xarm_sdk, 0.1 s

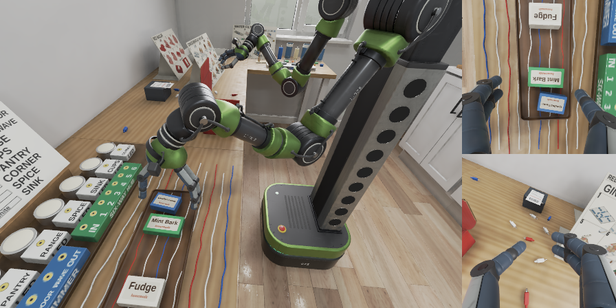R 554 -383 195, 85 3 -53, 26 -90 36, 40, tips 0 -29 146, 12 28 147, -12 28 146. L 594 500 111, 2 26 -97, 100 -8 0, 116, tips 0 67 145, 12 -66 146, -12 -66 146. Base. Camera 436 817 506, 3 -79 -62, -100 -7 4
right.set_servo_cartesian([554.5, -383.0, 194.9, 146.2, -50.1, 43.1])
right.set_gripper_position(270)
right.move_thumb(0.0, -29.3, 145.8)
right.move_index(11.5, 27.9, 146.8)
right.move_middle(-11.5, 27.7, 146.4)
left.set_servo_cartesian([594.1, 499.9, 110.7, 179.9, -15.1, 85.7])
left.set_gripper_position(780)
left.move_thumb(0.0, 67.0, 145.3)
left.move_index(11.5, -65.9, 146.5)
left.move_middle(-11.5, -65.8, 146.5)
base.move(0.0, 0.0, 0.0)

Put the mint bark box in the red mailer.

right.set_servo_cartesian([553.8, -383.4, 195.1, 146.2, -50.1, 43.0])
right.set_gripper_position(273)
right.move_thumb(0.0, -29.3, 145.9)
right.move_index(11.5, 27.8, 146.9)
right.move_middle(-11.5, 27.6, 146.1)
left.set_servo_cartesian([595.3, 506.0, 110.6, 180.0, -15.5, 86.7])
left.set_gripper_position(781)
left.move_thumb(0.0, 66.2, 145.3)
left.move_index(11.5, -65.8, 146.4)
left.move_middle(-11.5, -65.9, 146.4)
base.move(0.2, 0.0, 0.0)
